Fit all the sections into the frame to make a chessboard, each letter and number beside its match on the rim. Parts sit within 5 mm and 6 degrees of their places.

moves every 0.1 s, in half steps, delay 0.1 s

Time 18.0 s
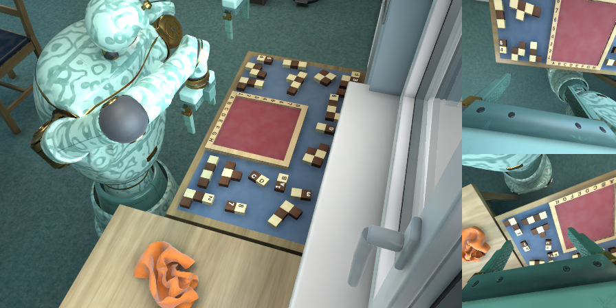C551 R468719461499600500544500590110e439651396 L494710551499600501456500410110e432640584

hold
B500503501
B499509504
L500500502 B498518507
B496528510
B495536513
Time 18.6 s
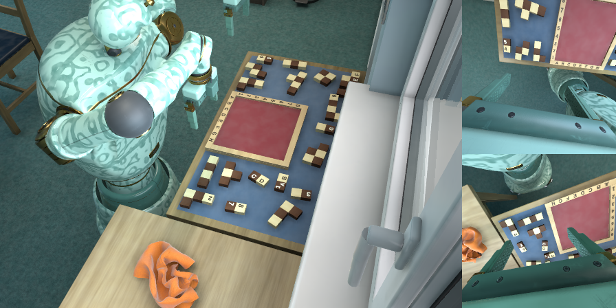C551 R470719466500600500543500590110e442651400 L495710557499600501457501410110e432640588

R498498504 B495541515
B495544516
B494546517
B494545517
B494543516
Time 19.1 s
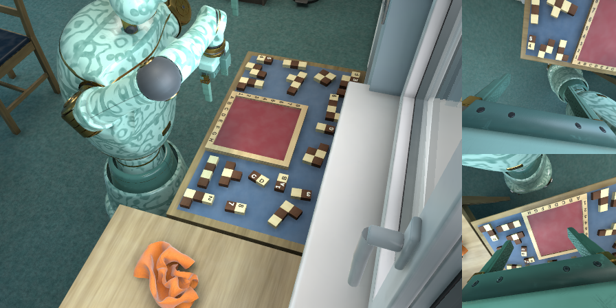C551 R479719494499600500537500593110e453651425 L498710586499600501463500407110e433640612

B495539515
B496532512
B497524509
B498516506
hold
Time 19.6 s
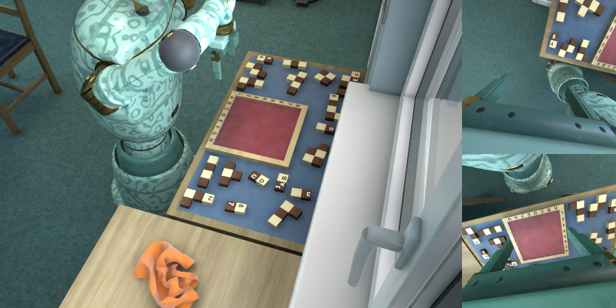C551 R484719516499600499533501594110e462651447 L499710608499600500467500406110e433640633

hold
hold
hold
hold
R505504489500494500460 L507508495500500500460e516510512
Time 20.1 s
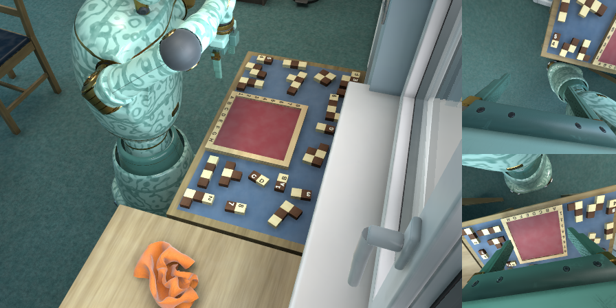C551 R484719516500600500533500595110e463651448 L499710609499600501467500406110e433640635

R511510475500486500460 L517524488500500500460e538526532
R523520455500474500460 L532578480500498500460e580564565
R531530440500464500472 L545632473500498500474e621586570
R541540421500452500500 L560646461500498500500e644584543
R547550404500444500500 L569630452500496498500e643576513
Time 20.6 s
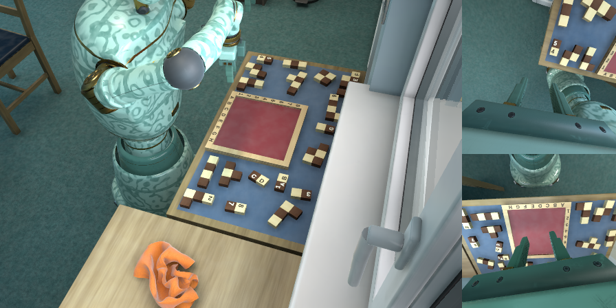C551 R490725506500600500510500599042e465658440 L507730604499600500468500405045e449651646

R545568404500446498500 L565602452e623574498
R542586414498452498500 L558580459500498498500e598580496
R541590419498452498500 L560568463500496498500e588562481
R544588414498448498500 L564562462e584524458
R547582406500444498500 L569554456500498498500
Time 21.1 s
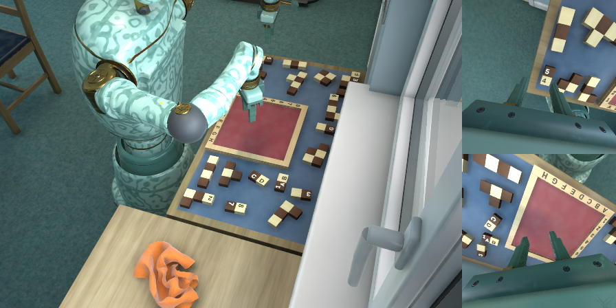C551 R502745482500600500462500592042e464683421 L524755593499600500472500404045e481670646

R551572399500442498500 L573546451500498496500
R553560399500440498500 L571538451498498496500
R552548397498440498500 L563528456498498498500
R549538402498442498500 L552518464498498498500
R544528412500448498500 L535510474
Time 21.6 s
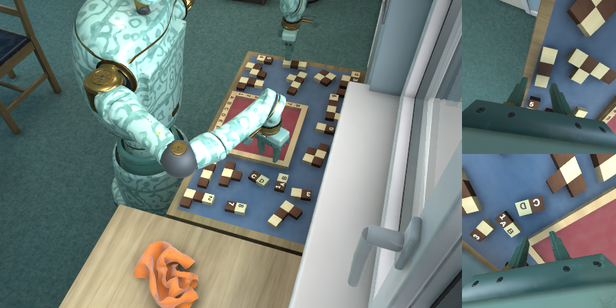C551 R516763454499600500419500559042e458704412 L542766581499600500474500403045e501670628

R536518429500458498500 L520506484
R525508453500472498500 L509502493500500498500
R517504472500482498500
hold
hold
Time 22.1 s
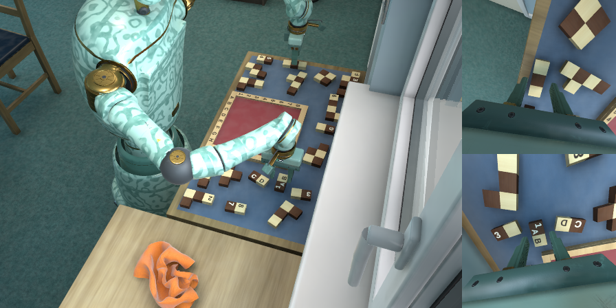C551 R523768440499600501405499532042e456710412 L546767578500600500474500403045e505671623

R500496502
hold
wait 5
L498498502
R500496500
hold
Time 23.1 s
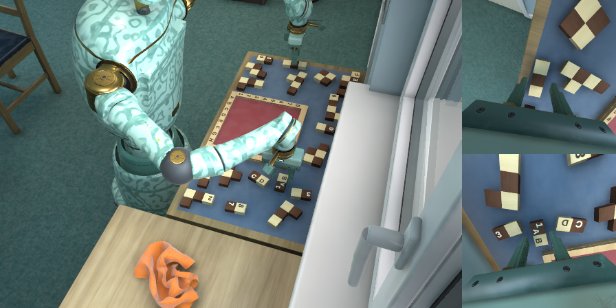C551 R523767440500600500405500532042e456710412 L546767578500600500474500403045e505671623

hold
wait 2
L500496504
L502492514502496498500
L505486526504494498500
L506480536504492498500
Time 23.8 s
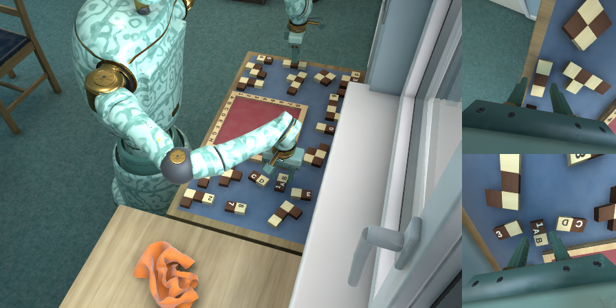C551 R523767440500600500405500532042e456710412 L546766580501600501476501403045e505671624

L507476545504488496500
L509474555504486496500
L506470566504484496500
L502468570504480496500
L497470573504478498500e458492539
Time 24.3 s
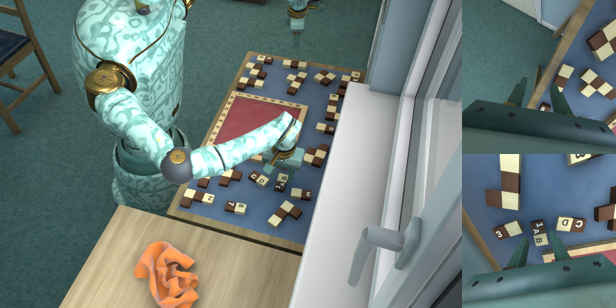C551 R523767440500600500405500532042e456710412 L548759595504600504489504401045e498669632

L491472576502478498500e456496539
L487476574500478498500
L480484571498478500500
L475492563496478502500
L472498552494480503500e457534541
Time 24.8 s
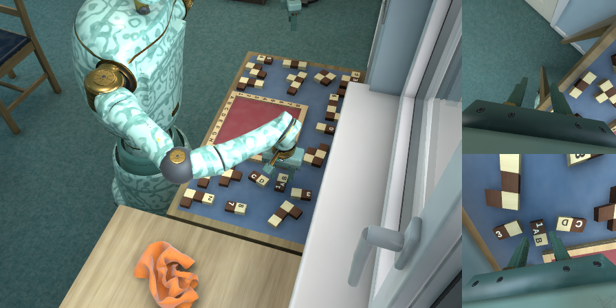C551 R523767440500600500405500532042e456710412 L545753614505600504509503400045e485670643

L468506540493482505500e457544541
L469514526489486507500e466552534
L473520511489490507500e475556527
L475524495489494507500e481562522
L480526480489498507500e490564515
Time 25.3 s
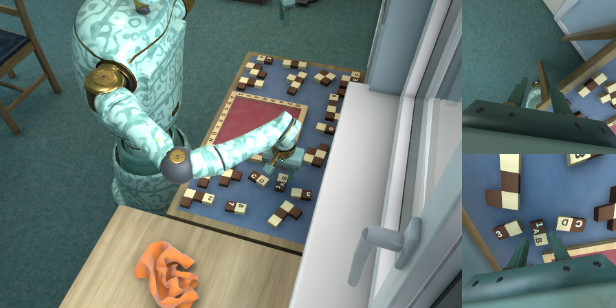C551 R523767440500600500405500532042e456710412 L538756621500600495522495403045e474682653

L486526465487502508500e503566506
Re502502500 L492522453489508507500e514564498
L499516444491512507500e527560491
R498498500 L503508439493516505500e532550484
L506504435494518503500e540542477
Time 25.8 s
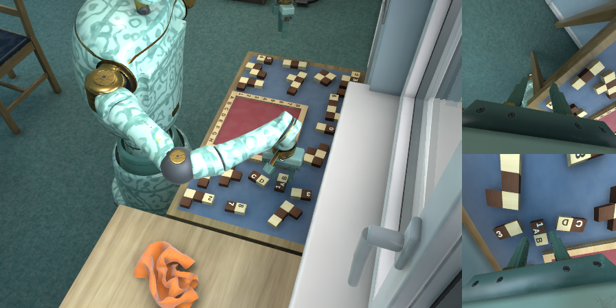C551 R523767440500600500405500532042e456710412 L536762610493599485517486403045e476699654

L510496432498520500500e539536475
L512488434502522498500e541524473
L515484438504522496500e545514469
L516480444504520496500e543506469
L516476450505520495500e541500469
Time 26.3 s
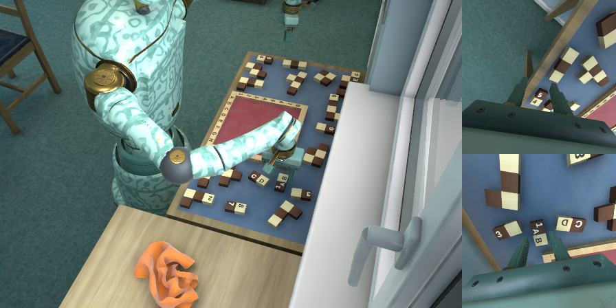C551 R523767440500600500405500532042e456710412 L539760592491599486498486401045e487707647

L515474456507520493500e539494469
L513472460509518493500e535488472
L512472466509514493500e531486472
L513474472507512493500e525486477
L510478479507512493500e520486482
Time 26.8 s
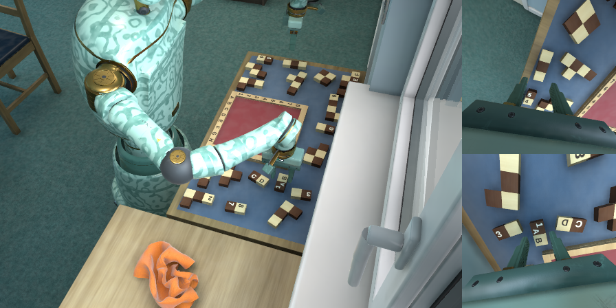C551 R523767440500600500405500532042e456710412 L544753581496600495481494402045e498705639

L508482483505510493500e516488484
L507484489504506496500e511490489
L504490496504504498500
L502496500
hold
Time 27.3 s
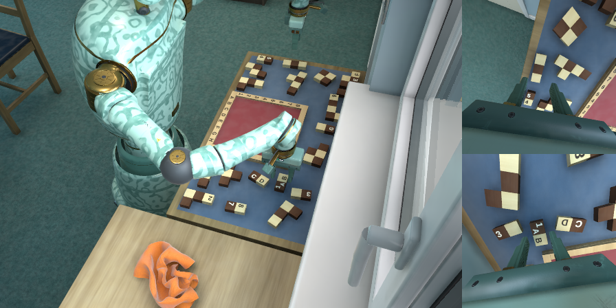C551 R523767440500600500405500532042e456710412 L546749578499600500474500403045e502702635

hold
hold
L500564500500500498500
L500618500
L498594500
L498536498500500498500
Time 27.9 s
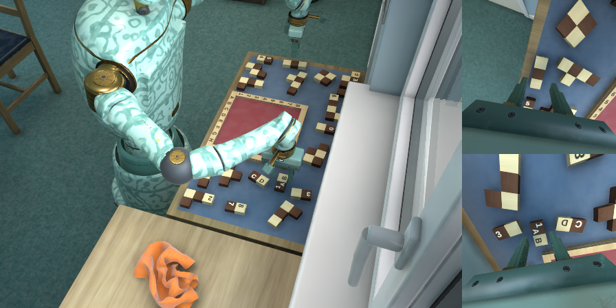C551 R523767440500600500405500532042e456710412 L546762578500600500474500403045e501707635

hold
L498500498
hold
hold
hold
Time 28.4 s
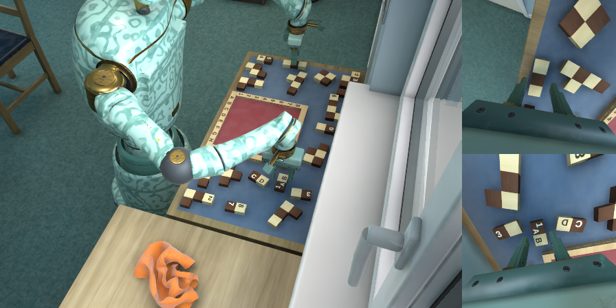C551 R523767440500600500405500532042e456710412 L546767578501600500474500403045e501709635

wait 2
L498510502
L498520504
L500526504
L500526502
L498520502
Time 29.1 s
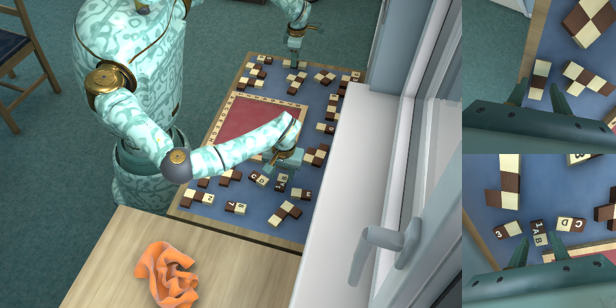C551 R523767440500600500405500532042e456710412 L546771578501600500474500403045e500711635

L498514502
hold
hold
hold
L500498498500500502460
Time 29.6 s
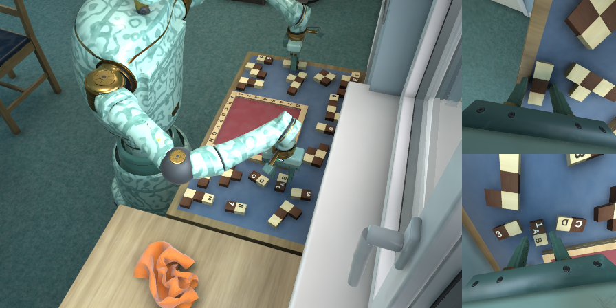C551 R523767440500600500405500532042e456710412 L546774579501600500474500403045e500712635

L500498500500500502460
L498500500500500500471
L498500500
L498492500
L500478500
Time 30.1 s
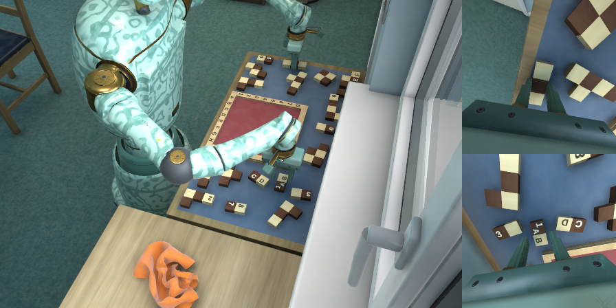C551 R523767440500600500405500532042e456710412 L546774579500600500474500403028e500712635

L497464492
L490456481
L484458464
L475464443
L464474420500502500500
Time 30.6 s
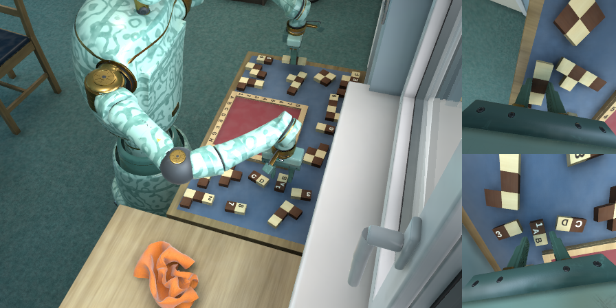C551 R523767440500600500405500532042e456710412 L544765574500600500474500403028e502709634

L456484397500504500500
L450490385
L450492383500502500500
L450494385500504500500
L450494385
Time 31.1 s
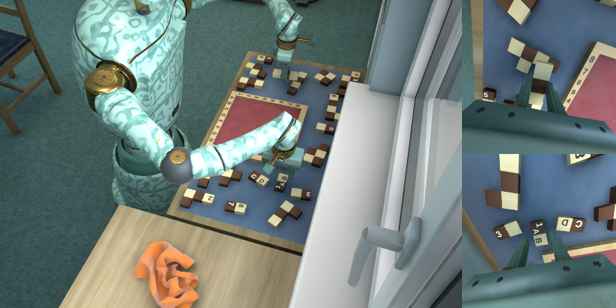C551 R523767440500600500405500532042e456710412 L533761547500600500472501404028e513708617

L450498385498502500500
L448500383498502500500
L450502383498502500500
L450504383500504500500e502506383
L450506383e492510382
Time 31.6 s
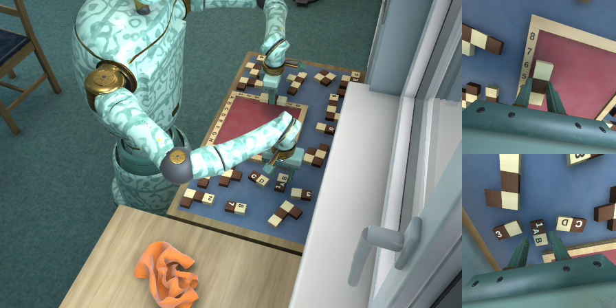C551 R523767440500600500405500532042e456710412 L520761516500600501470501405028e521707588

L450510383498502498500e482510385
L453514393498502498500e475512394
L459518406498502500500
L469516429
L480510454
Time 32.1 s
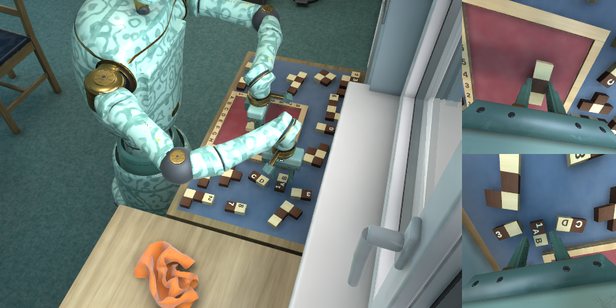C551 R523767440500600500405500532042e456710412 L507764486500600501468501405028e516709557

L489506475498502500500
hold
L500500498
hold
hold
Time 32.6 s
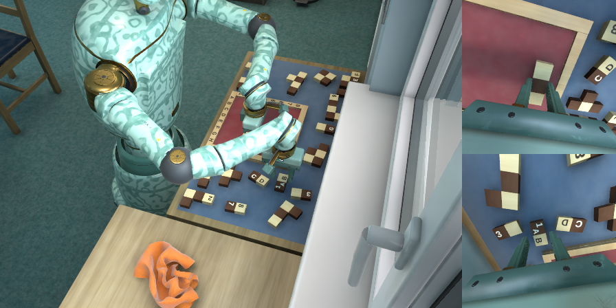C551 R523767440500600500405500532042e456710412 L505766479500600501467500406028e513711551

hold
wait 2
R498504502498500500500 L498500504498500500500
R498512502 L498502504
R500518504 L498508504
R500522502500500502500 L498512502
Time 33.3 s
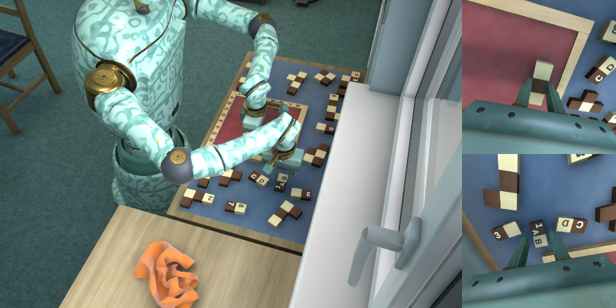C551 R523769440500600499405500532042e456711412 L505767480499600500467499406028e514711552

R498522500 L498516500
R498518500 L500518500
R500512500 L500514500
R500508502 L498508500
hold
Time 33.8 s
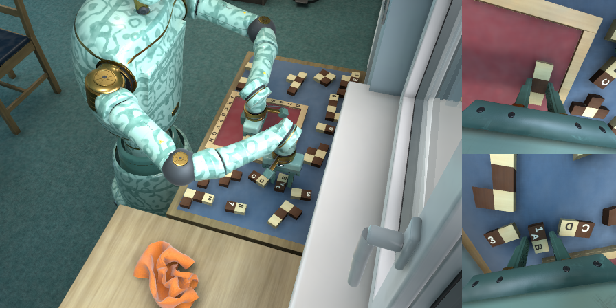C551 R523774440499600500405499532042e457713413 L505771480499600500467500406028e513714552

R498500500
hold
hold
R500498500500500500460 L498500502500500500510
R500498500500500500460 L498500502500500500508
R498498500500500500472 L500500500
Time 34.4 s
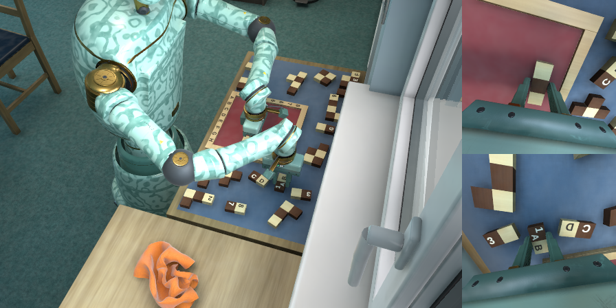C551 R523774440499600500405499532028e457714413 L504771480499600500467499406037e513714552

hold
R498496500 L500496500
R500484502 L498484500
R500470502 L500472502
R498460500 L507468511500496500500
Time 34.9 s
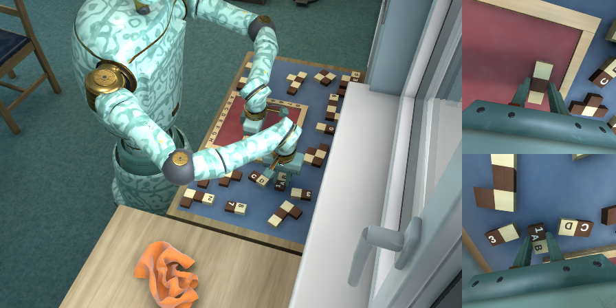C551 R523772440499600500405499532028e457713413 L505769480499600500467499406036e513713552

R498456502500498500500 L517472522500490498539
R497462512500490500500 L531482539500484500500
R495470523498476500500 L547488555500478500500
R491482541498456500500 L563490573500470500500e525496576
R487488558500436500500 L575490586500464500500
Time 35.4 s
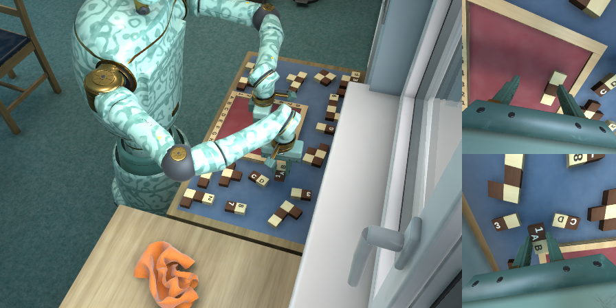C551 R522763444499600499402499520028e457708413 L513764490500600499481499402075e517708560

R483490577500416500500 L579492591500460500500
R479490591500402500500 L580492593500460500500
R473492598500396500500 L577494592500462500500
R472494600500394500500 L580496593500462500500
R470496600500396500500 L577498592500462500500
